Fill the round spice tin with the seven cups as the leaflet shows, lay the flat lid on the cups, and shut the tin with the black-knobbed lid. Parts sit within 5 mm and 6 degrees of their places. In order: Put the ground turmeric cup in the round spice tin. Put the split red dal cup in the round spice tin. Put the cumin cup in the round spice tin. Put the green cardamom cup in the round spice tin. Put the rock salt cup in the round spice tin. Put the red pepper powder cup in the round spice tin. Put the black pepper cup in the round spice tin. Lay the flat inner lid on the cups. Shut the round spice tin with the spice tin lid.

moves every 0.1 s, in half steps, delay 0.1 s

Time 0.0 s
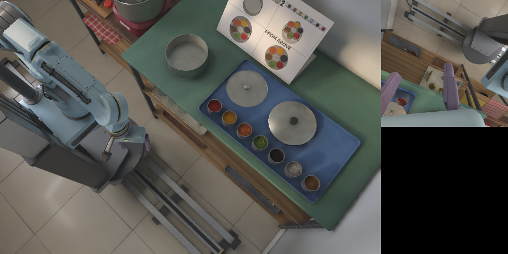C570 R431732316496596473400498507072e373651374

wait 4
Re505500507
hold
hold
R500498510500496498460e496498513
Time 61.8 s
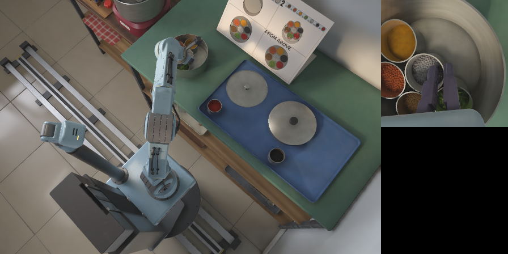C570 R482781427539586534568498426015e461724330

R500498500
R502486500
R502472498
R501452496
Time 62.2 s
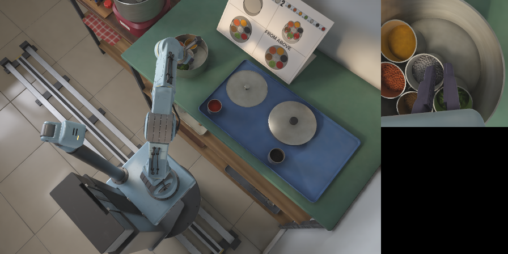C570 R483780427539586533567498426014e461724329

R504436489
R514444459504502497500
R525462427505504493503
R534476404508508489500
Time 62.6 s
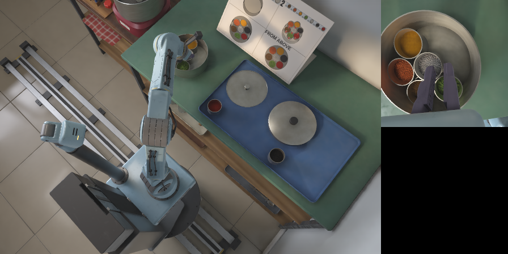C570 R484769423540585534567499426014e456722324

R537490397512512486500
R538496393514514484500
R538500393514512484500
R538504395514512484500
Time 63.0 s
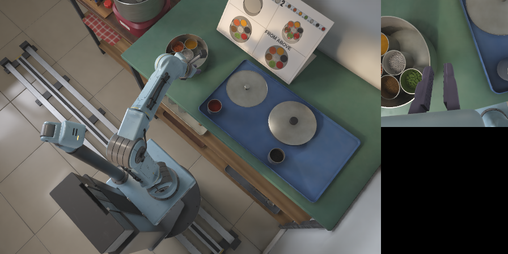C570 R491766402551578537561498421017e432720308

R534508404512512486500
R528514421508508489500
R523516438507506491500e476510463
R514514459505504495500e493506471
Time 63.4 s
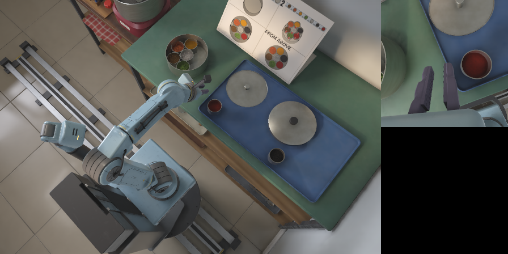C570 R499767381561568540555500416017e416723298

R508510476502504498500e497502482
R504504489500502498500
R501502496
hold
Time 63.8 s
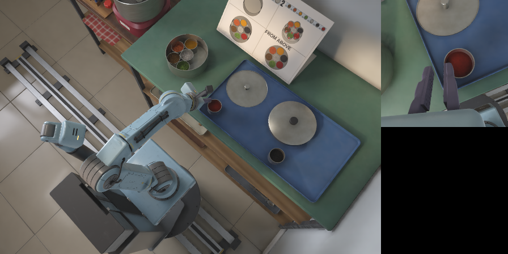C570 R501770375564566540553500415017e415724293

hold
R505506503
R509514505
R513526508
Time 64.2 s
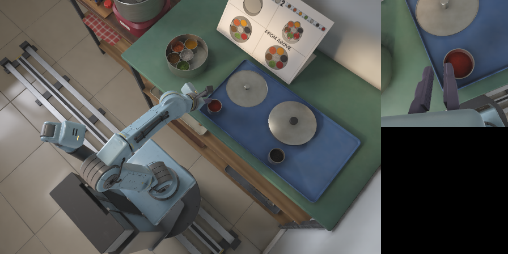C570 R501771375564566540553500415017e415723294

R514534510
R512536510
R505532505
R501524504
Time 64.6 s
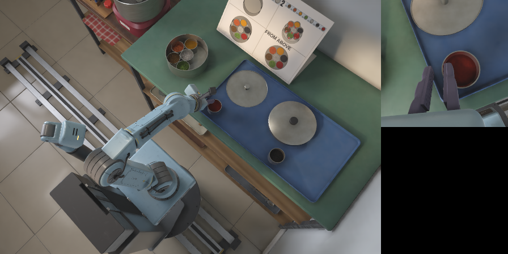C570 R504777377564566540553500415017e418722298

R498516502
hold
R500502500
R500502500500500500483
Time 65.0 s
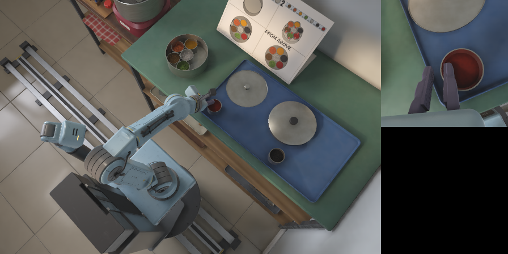C570 R504780377564566540553500415017e419722299

hold
hold
hold
hold
